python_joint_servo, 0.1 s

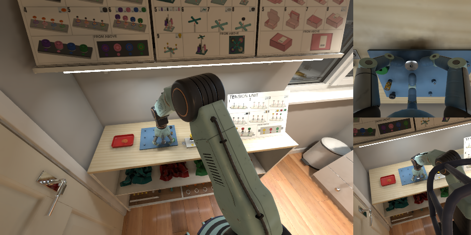R joints -5 37 94 -1 41 -38, 526 46 17, 1 0 -100, 72 69 1, 37, tips 0 -27 132, 23 13 133, -23 13 132. Torso joints 288. Base. Head -25 42. Camera 47 175 666, 67 -31 -67, -42 -91 0
arm.servo_j([-0.083, 0.639, 1.642, -0.013, 0.723, -0.669])
arm.gripper.move(0.037)
arm.move_thumb(0.000, -0.027, 0.132)
arm.move_index(0.023, 0.013, 0.133)
arm.move_middle(-0.023, 0.013, 0.132)
torso.move(0.288)
base.move(0.000, 0.000, 0.000)
head.move(-0.435, 0.732)

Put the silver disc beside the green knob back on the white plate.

arm.servo_j([-0.084, 0.640, 1.643, -0.014, 0.722, -0.668])
arm.gripper.move(0.035)
arm.move_thumb(0.000, -0.024, 0.132)
arm.move_index(0.020, 0.012, 0.133)
arm.move_middle(-0.021, 0.012, 0.132)
